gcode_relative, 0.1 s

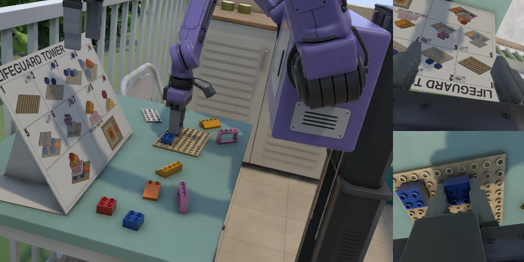R 360 -149 30, -1 0 -100, -15 -99 0, 30. L 521 182 324, 0 0 -100, 0 100 0, 94. Base. Camera 233 955 515, 5 -91 -40, -98 -12 14

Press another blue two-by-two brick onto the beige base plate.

T1 G91 G1 X-0.1 Y-0.1 Z-2.2 A0.0 B0.0 C0.0 S0.1
